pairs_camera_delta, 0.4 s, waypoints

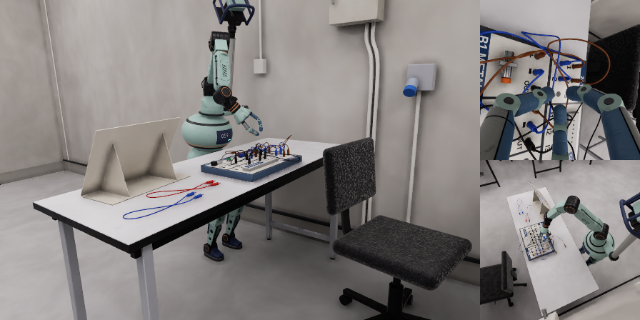R 88 -144 1746, 69 69 20, 44 -18 -88, 19, tips 0 -17 147, 15 9 147, -15 9 147. Base. Camera 1174, -3 -97 -23

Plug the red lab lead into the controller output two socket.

position x=+22 y=-9 z=+7 rotation rx=+22.8 ry=+14.6 rz=+7.8 grip=-1 thumb thumb_x=+0 thumb_y=-1 thumb_z=+0 index index_x=+0 index_y=+0 index_z=+0 middle middle_x=+0 middle_y=-1 middle_z=-1 | base forward=+0 left=+0 turn_left=+0.0
